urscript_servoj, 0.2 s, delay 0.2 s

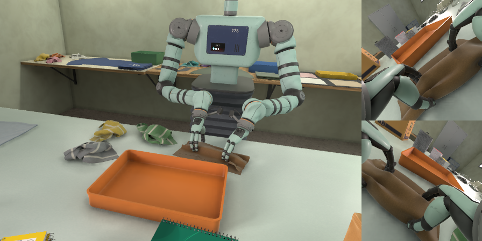R joints 18 15 -47 100 11 -88 103, 426 -45 20, 12 18 -98, 96 -28 6, 54, tips 13 7 104, 17 73 106, 4 75 105. L joints 20 22 -36 95 35 -62 48, 460 71 18, 0 -22 -98, -96 28 -6, 50, tips 13 -11 104, 18 -73 105, 3 -73 105. Torso joints 297. Base. Camera 1283 77 470, -90 -22 -37, -25 97 3
servoj([0.3226, 0.2559, -0.8254, 1.7427, 0.1871, -1.5378, 1.7901]) # right
rq_move(84) # right
set_thumb([0.013, 0.007, 0.104]) # right
set_index([0.017, 0.073, 0.106]) # right
set_middle([0.004, 0.075, 0.105]) # right
servoj([0.3566, 0.3837, -0.6342, 1.6580, 0.6094, -1.0830, 0.8423]) # left
rq_move(98) # left
set_thumb([0.013, -0.011, 0.104]) # left
set_index([0.018, -0.073, 0.105]) # left
set_middle([0.003, -0.073, 0.105]) # left
set_torso([0.297])
set_base([0.000, 0.000, 0.0000])

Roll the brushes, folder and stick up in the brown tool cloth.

servoj([0.3146, 0.3264, -0.8634, 1.8064, 0.2362, -1.4749, 1.7033]) # right
rq_move(131) # right
set_thumb([0.013, 0.018, 0.103]) # right
set_index([0.017, 0.064, 0.105]) # right
set_middle([0.004, 0.071, 0.104]) # right
servoj([0.2243, 0.3331, -0.6047, 1.7799, 0.4488, -1.1723, 0.9826]) # left
rq_move(148) # left
set_thumb([0.013, -0.022, 0.103]) # left
set_index([0.018, -0.063, 0.105]) # left
set_middle([0.003, -0.069, 0.105]) # left
set_base([0.000, 0.000, 0.0006])
